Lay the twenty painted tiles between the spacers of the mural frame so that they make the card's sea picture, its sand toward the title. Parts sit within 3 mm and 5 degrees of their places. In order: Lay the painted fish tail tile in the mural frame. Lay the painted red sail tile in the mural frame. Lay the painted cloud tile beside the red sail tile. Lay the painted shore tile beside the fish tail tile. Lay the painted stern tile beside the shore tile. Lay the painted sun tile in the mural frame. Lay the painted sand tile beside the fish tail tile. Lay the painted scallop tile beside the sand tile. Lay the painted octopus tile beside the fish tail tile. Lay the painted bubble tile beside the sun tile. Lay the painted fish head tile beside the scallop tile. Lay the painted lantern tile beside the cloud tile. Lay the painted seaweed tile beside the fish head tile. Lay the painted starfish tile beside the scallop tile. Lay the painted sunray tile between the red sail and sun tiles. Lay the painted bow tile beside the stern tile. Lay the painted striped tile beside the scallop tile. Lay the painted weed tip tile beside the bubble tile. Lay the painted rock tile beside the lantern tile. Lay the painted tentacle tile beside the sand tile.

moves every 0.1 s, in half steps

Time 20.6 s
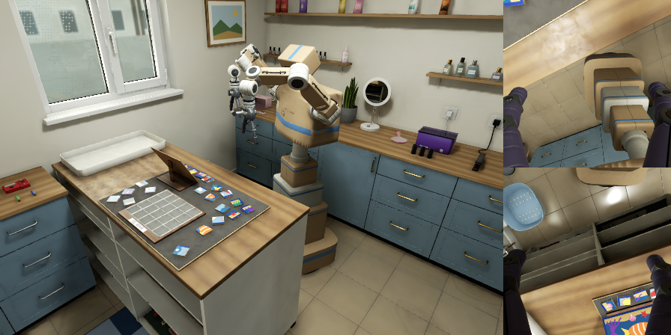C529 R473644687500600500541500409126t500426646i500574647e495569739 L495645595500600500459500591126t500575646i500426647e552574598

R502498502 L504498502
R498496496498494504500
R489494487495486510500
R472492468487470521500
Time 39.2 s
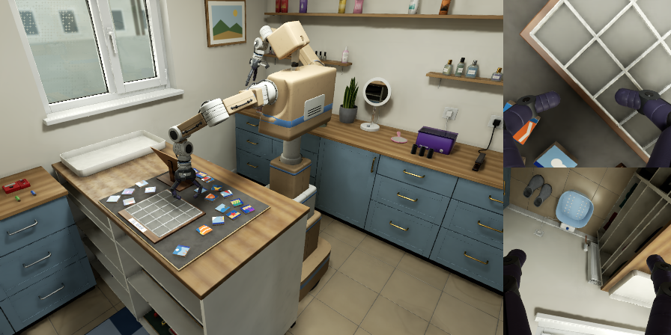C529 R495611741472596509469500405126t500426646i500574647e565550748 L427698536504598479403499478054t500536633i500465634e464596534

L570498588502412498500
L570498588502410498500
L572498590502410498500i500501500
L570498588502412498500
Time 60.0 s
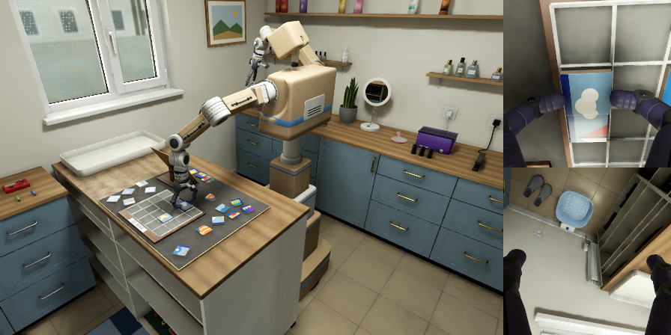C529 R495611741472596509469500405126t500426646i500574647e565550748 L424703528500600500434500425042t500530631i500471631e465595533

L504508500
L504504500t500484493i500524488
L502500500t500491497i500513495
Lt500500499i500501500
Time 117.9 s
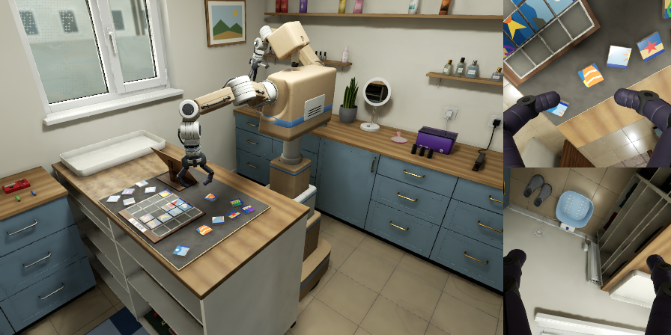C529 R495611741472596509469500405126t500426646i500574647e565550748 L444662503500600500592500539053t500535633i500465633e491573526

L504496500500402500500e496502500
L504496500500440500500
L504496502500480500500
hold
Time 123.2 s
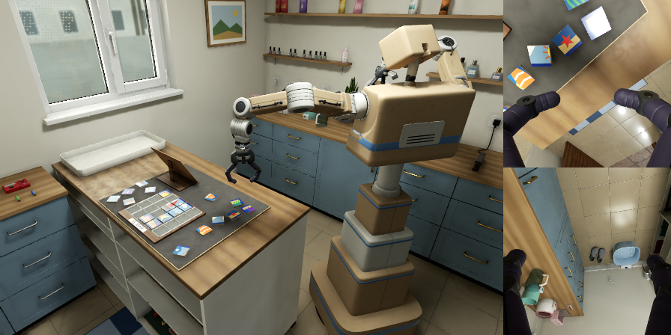C529 R672611672483596524418500443126t500426646i500574647e733550635 L489662513500600500599500512053t500535633i500465633e539573504

B450513416
B451513417
B452513418
B452512418
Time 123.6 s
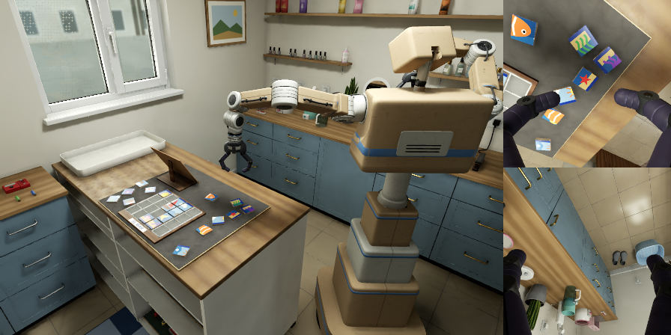C529 R699611644490596527406500465126t500426646i500574647e747550593 L481662536500600500599500486053t500535633i500465633e527573514

B453512421
B456511427
B457511429
B460510432
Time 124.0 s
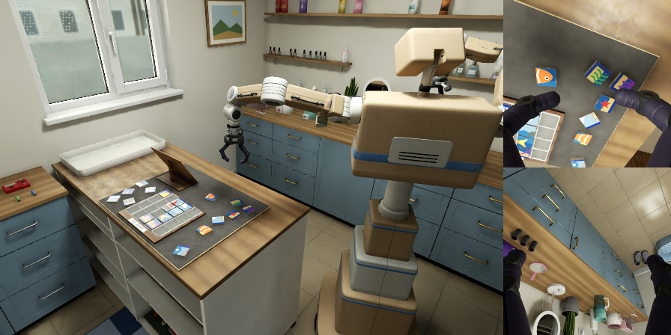C529 R715611614496596529401500487126t500426646i500574647e751550553 L479662557500600500593500464053t500535633i500465633e519573526

B463509437
B467508445
B469507449
B474506456
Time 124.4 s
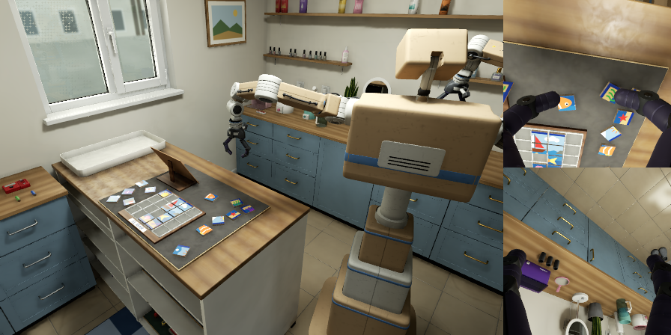C529 R723611588501596529400500505126t500426646i500574647e748550522 L481662574500600500586500449053t500535633i500465633e515573536

B477505462
B481504469
B484503476
B489502484
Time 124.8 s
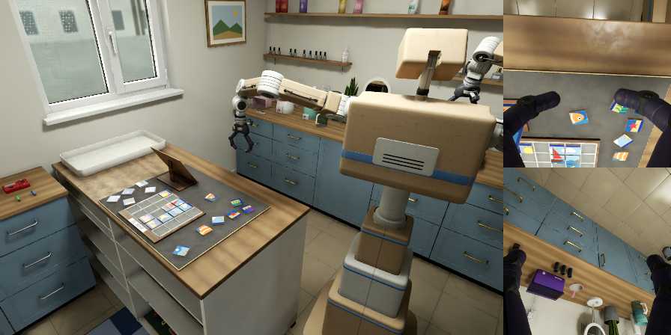C529 R728611577504596528401500515126t500426646i500574647e745549503 L485661585500600499580500440053t500535633i500465633e513573539

B495501492
R493506490 B498500497
R500512502 B497499499
R498508496 B493499498
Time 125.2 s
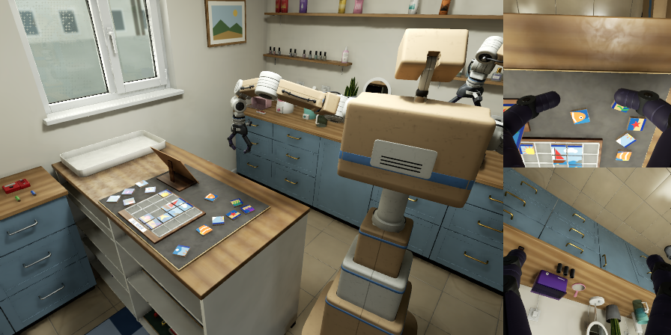C529 R726611571505596529401500516126t500426646i500574647e744549499 L484661584500600500579500439053t500535633i500465633e513573539

B488499497
R491500481 B483499495
R491502485 B478499493
R493504490498500502500 B473499492
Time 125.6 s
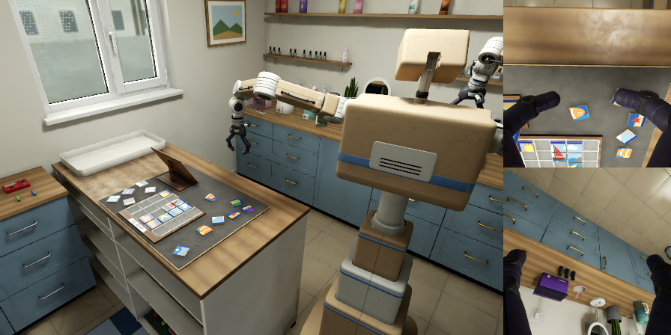C529 R724610563506595529402500518126t500426646i500574647e741549490 L482661580500600500579500438053t500535633i500465633e510573534

B469498491
B466498490
B462498489
B457498487
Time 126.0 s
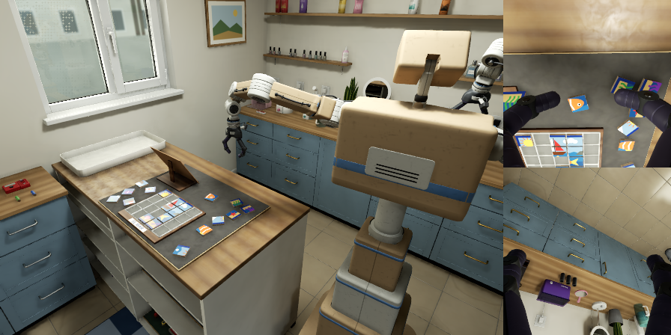C529 R719610548506596528402500521126t500426646i500574647e734549475 L477661572500600500577500436053t500535633i500465633e504573525

R493504490 B453498486
B451497485
R494504492 B448497484
B443497483
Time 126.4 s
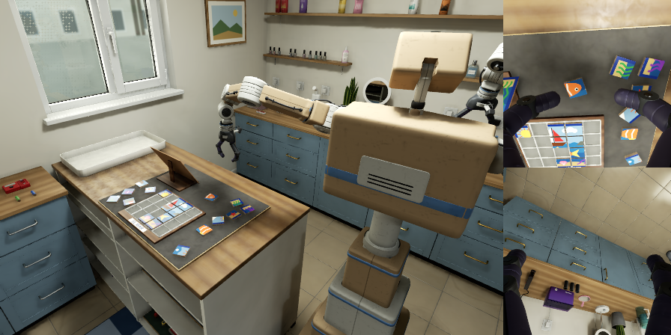C529 R710611525507596528403500525126t500426646i500574647e722549452 L470661561500600500574500432053t500535633i500465633e495573513

B441497483
B437497481
B435497480
B434497480
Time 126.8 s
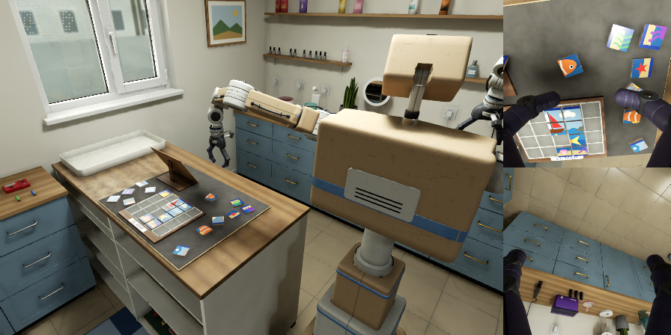C529 R698610498509596528405500531126t500426646i500574647e706549424 L460661546500600500570500428053t500535633i500465633e483573498

B431497480
B426497479
B421497479
R519512517 B427497478
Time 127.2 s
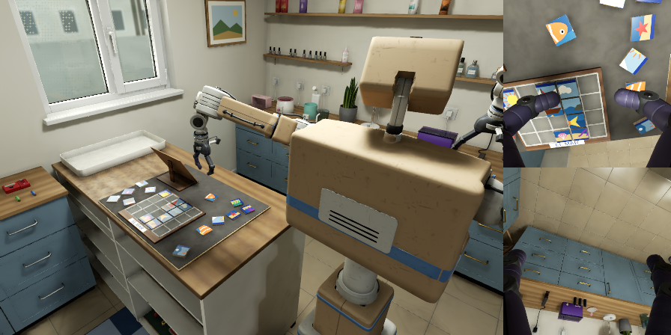C529 R680610465510596527407500536126t500426646i500574647e685551397 L447661530501600500565500424053t500535633i500465633e468574484

R517508511500500500500 B428497477
R506500500 B427497477
B426496478
B425496477
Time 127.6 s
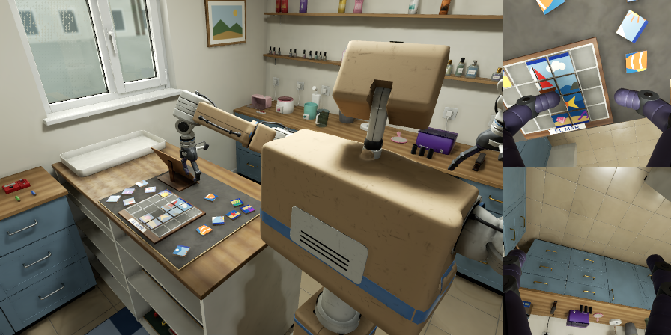C529 R664611437512596526409500542126t500426646i500574647e662551366 L435661517500600500560500420053t500535633i500465633e451574468

B425497477
B427497478
B426497478
R502504498 B425497477
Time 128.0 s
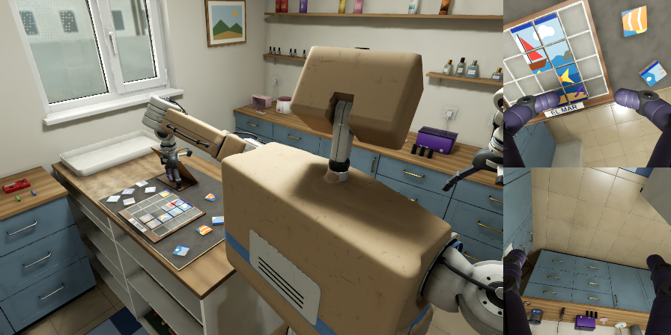C529 R643611407514596525413500549126t500426646i500574647e636551337 L420661503500600500554500416053t500535633i500465633e433574453

B429497478
B429496479
B432497480
B434497480
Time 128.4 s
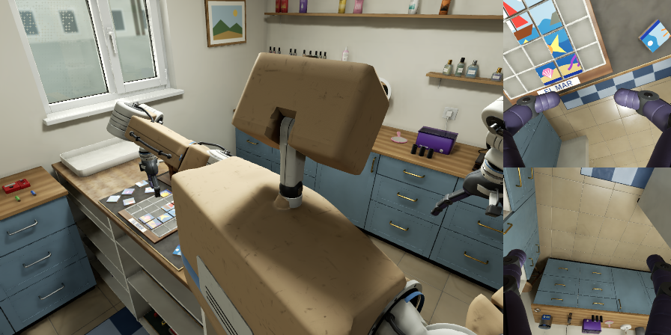C529 R622610380516596524416500554126t500426646i500574647e611551311 L405661489500600500548500412053t500535633i500465633e415574440

B435497480
B438497482
B441497483
B443497483
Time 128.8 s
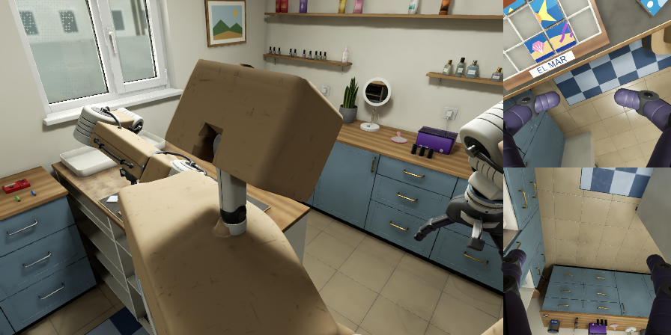C529 R601610358517596523419500559126t500426646i500574647e586551289 L391661479500600500543500410053t500535633i500465633e399574429

B447497484
B450498485
B454498486
B457498487
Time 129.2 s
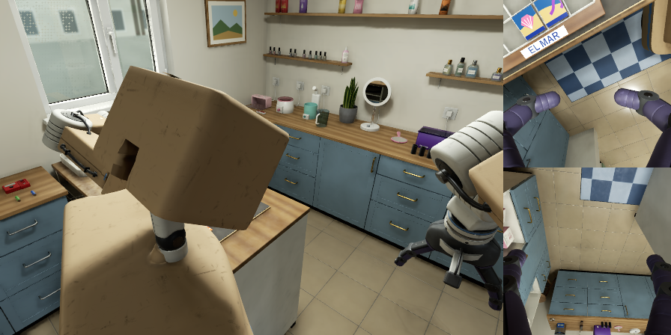C529 R584610340518596523422500563126t500426646i500574647e566551272 L380661472500600500539500408053t500535633i500465633e385574421

B461498488
B465498489
B469498491
B474498492
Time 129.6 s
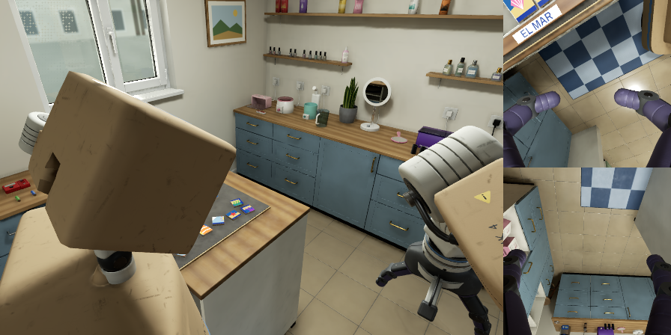C529 R571610329519596522424500565126t500426646i500574647e551551261 L371661467500600500536500407053t500535633i500465633e375574416

B478499493
B482499494
B486499496
B490499497
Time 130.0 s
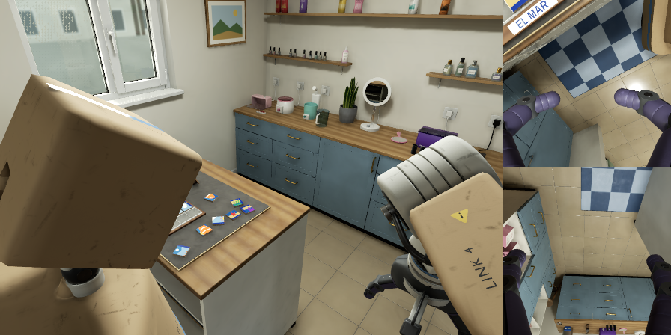C529 R564610323519596522425500567126t500426646i500574647e543551256 L367661464500600500534500406053t500535633i500465633e370574413

hold
hold
hold
hold
